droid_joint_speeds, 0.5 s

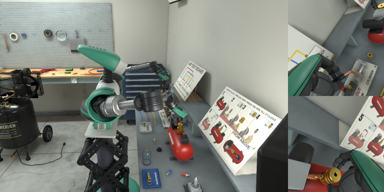R joints 119 35 -116 115 -113 76 -78, 486 -90 205, -1 1 -100, 95 -31 -1, 45, tips 15 17 124, 24 77 126, 6 77 125, -10 40 64, -21 39 57. L joints 85 91 -65 113 101 -68 -7, 443 351 302, 1 0 -100, -87 50 0, 8, tips 16 -35 123, 24 -58 125, 6 -58 125, -10 -43 56, -22 -42 51. Torso joints 300. Base. Camera 184 -1119 818, 6 93 -37, 100 -6 0

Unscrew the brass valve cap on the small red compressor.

[-0.16, -0.67, 0.04, -0.98, 0.93, 0.90, 1.59, 0.53, 0.000, 0.000, 0.000, 0.000, 0.000, 0.000, 0.000, 0.000, 0.000, 0.000, 0.000, 0.003, 0.000, 0.002, 0.005, 0.01, 0.00, 0.01, 0.00, 0.00, -0.01, 0.00, 1.00, 0.000, 0.000, 0.000, 0.000, 0.000, 0.000, 0.000, 0.000, 0.000, 0.000, 0.000, 0.000, 0.000, 0.000, 0.000, -0.002, 0.000, 0.000, 0.000]
